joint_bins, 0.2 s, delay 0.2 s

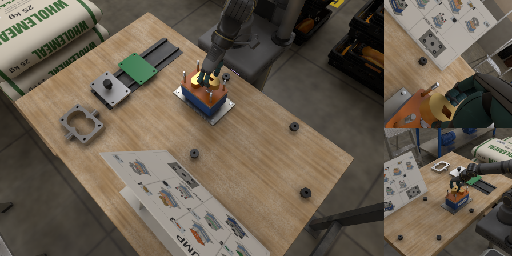R joints 12 -23 38 131 -5 34 31, 377 154 984, 0 0 -100, 100 0 0, 26, tips 12 20 104, 18 58 105, 4 59 106. Torso joints 486. Base. Camera 743 451 1603, -30 -32 -90, -70 71 -2

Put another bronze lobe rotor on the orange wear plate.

135 129 137 128 121 128 137 36 128 128 128 128 128 128 128 128 128 128 128 128 128
